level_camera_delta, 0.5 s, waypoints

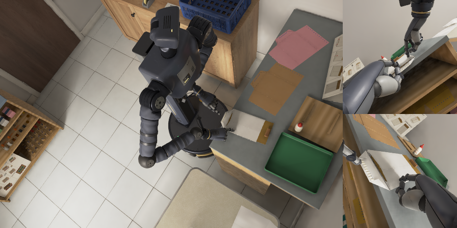R -105 1657 501, 20 98 2, 98 -20 9, 0, tips 33 78 95, 29 111 121, 6 40 64, -10 38 58, -22 37 54. L -148 1660 674, 42 82 -38, -61 57 55, 0, tips 32 -78 95, 29 -110 121, 5 -40 64, -10 -38 58, -22 -38 54. Base. Camera 2454, -23 90 37, 97 25 0

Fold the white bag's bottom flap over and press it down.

R499504500499500502500t500500500i499496501m500500500r500500500l500501500 L503522495500497500500t500500500i500500500m500500500r500500500l500500500 B500500500
